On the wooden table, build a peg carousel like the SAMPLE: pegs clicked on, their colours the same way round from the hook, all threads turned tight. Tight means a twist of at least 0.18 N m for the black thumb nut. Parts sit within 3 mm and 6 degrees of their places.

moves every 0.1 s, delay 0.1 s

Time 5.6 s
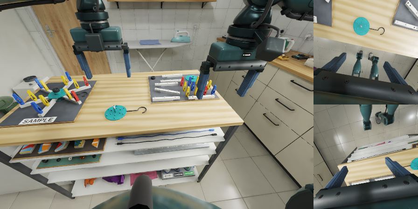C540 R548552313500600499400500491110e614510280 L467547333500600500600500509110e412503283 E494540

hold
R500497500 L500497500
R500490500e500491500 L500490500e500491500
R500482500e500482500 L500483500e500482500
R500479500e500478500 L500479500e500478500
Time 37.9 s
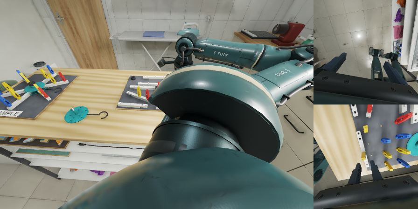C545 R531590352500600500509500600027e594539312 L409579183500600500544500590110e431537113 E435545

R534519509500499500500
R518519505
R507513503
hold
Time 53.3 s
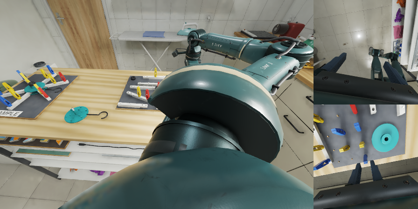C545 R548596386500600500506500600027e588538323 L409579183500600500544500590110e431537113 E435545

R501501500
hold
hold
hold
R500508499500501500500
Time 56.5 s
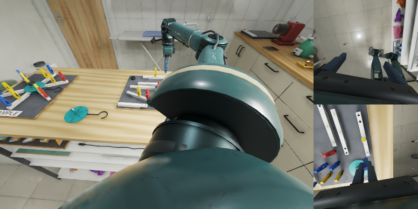C545 R519593423500600500503500600011e548542354 L410579183500600500544500590110e431537112 E435545

R499504503
hold
hold
hold
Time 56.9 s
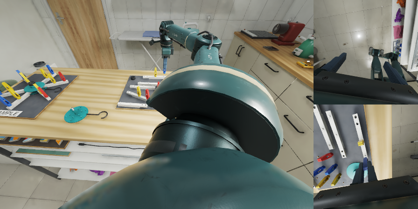C545 R519595424500600500503500600011e547542354 L409579183500600500544500590110e431537113 E435545

hold
hold
R498505499500499500500
R496509499
R496510499
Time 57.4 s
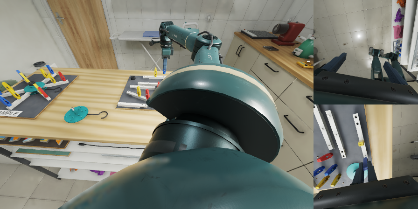C545 R518597424500600500502500600011e547542354 L409579183500600500544500590110e431537113 E435545

R497509500
R499509500
R500510500
R501512500
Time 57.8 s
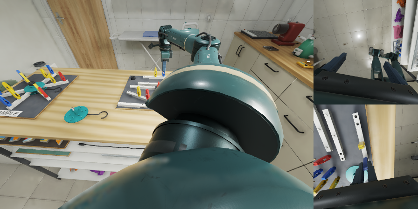C545 R517600424500600501502499600011e547543355 L409579183500600500544500590110e431537113 E435545

R500516500
R500520500
R500524500
R500524501497499499500
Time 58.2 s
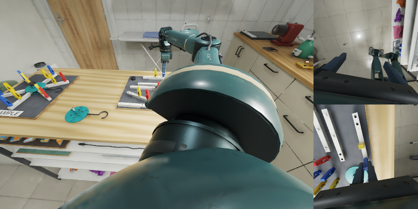C545 R518601425500600503502497600012e548543355 L409579184500600500544500590110e431537114 E435545

R500516500
R500509500
R500501500
R500500500
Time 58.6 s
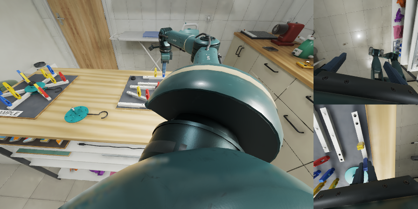C545 R518601424499600501502499600012e547543355 L410579184500600500544500590110e431537113 E435545

hold
hold
R500500500
R500500500500500500513
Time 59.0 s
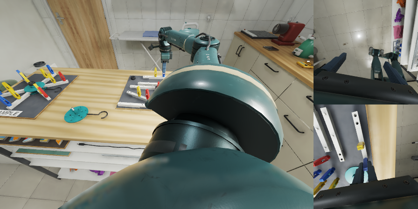C545 R517601424500600500502500600012e547543355 L409579183500600500544500590110e431537113 E435545

hold
hold
hold
R500498500
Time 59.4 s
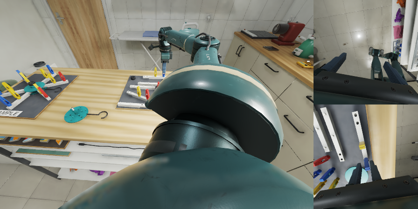C545 R517601424500600500502500600025e547543355 L409579183500600500544500590110e431537113 E435545

R500489500
R501478499
R504468493
R508466484500501500500
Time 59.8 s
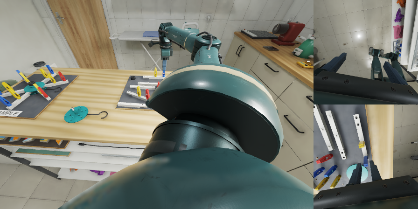C545 R518593422500600500502500600025e549542354 L409579183500600500544500590110e431537112 E435545

R515480470
R521498457500502500500e550497475 Le499500500
R524508450499503500500e554499469
R523511449e547501468
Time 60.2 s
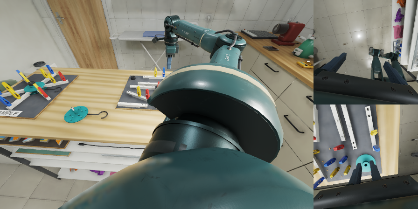C545 R525588409500600501504499600025e562540348 L409579183500600500544500590110e431536113 E435545

R522510451499502500500
R521510455499502500500
R515514468499502500500
R508516483
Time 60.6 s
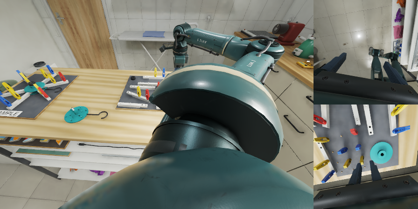C545 R534593389501600501507499600025e580540333 L409579183500600500544500590110e431537113 E435545

R502512494
hold
hold
hold
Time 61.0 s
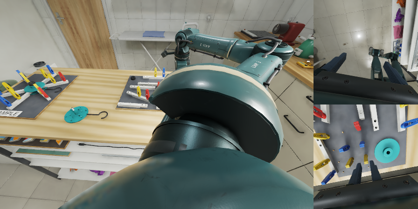C545 R535596387501600500508500600025e583540330 L409579183500600500544500590110e431537113 E435545

hold
R500509500
R500517500
R500520500
R500517500
